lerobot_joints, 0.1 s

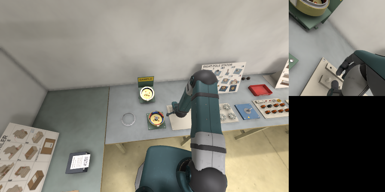R joints -6 67 113 -40 -8, 549 59 844, 8 -8 -99, 97 22 6, 7, tips 17 31 106, 18 63 108, 7 43 74. Torso joints 817. Base. Head 14 55. Camera 10 190 1758, 56 14 -82, 24 -97 0
{"j1.pos": -5.7, "j2.pos": 66.9, "j3.pos": 112.6, "j4.pos": -40.5, "j5.pos": -8.4, "grip.pos": 7, "thumb_x.pos": 17.3, "thumb_y.pos": 31.1, "thumb_z.pos": 106.0, "index_x.pos": 17.8, "index_y.pos": 63.1, "index_z.pos": 107.9, "middle_x.pos": 6.5, "middle_y.pos": 43.4, "middle_z.pos": 74.1, "t1.pos": 817.3, "forward.pos": 0.0, "left.pos": 0.0, "turn_left.pos": 0.0, "pan.pos": 14.0, "tilt.pos": 55.0}

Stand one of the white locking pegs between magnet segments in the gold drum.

{"j1.pos": -5.1, "j2.pos": 66.5, "j3.pos": 111.4, "j4.pos": -35.6, "j5.pos": -1.0, "grip.pos": 8, "thumb_x.pos": 17.2, "thumb_y.pos": 31.0, "thumb_z.pos": 105.9, "index_x.pos": 17.8, "index_y.pos": 63.0, "index_z.pos": 107.8, "middle_x.pos": 6.5, "middle_y.pos": 43.5, "middle_z.pos": 73.4, "t1.pos": 817.3, "forward.pos": 0.0, "left.pos": 0.0, "turn_left.pos": 0.0, "pan.pos": 13.9, "tilt.pos": 55.0}
